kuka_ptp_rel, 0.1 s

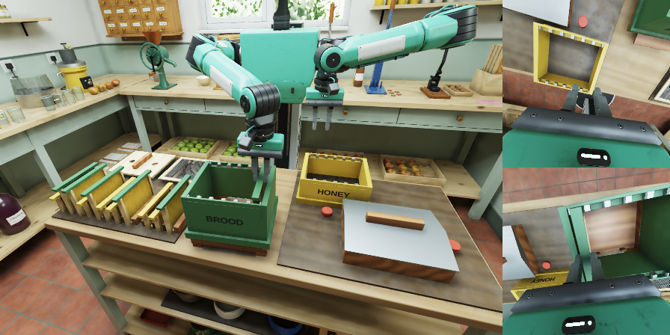R joints 100 -8 -116 44 -64 79 43, 728 75 210, 0 -1 -100, 7 -100 1, 17. L joints 116 51 -112 125 -78 80 74, 464 214 261, 0 0 -100, 8 -100 0, 30. Torso joints 662. Camera 1273 218 587, -81 -25 -52, -28 96 -4

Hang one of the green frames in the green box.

R: PTP_REL {A1 -0.16, A2 -0.01, A3 -0.06, A4 -0.01, A5 -0.07, A6 -0.14, A7 0.01}
R: GRIP(0.4)
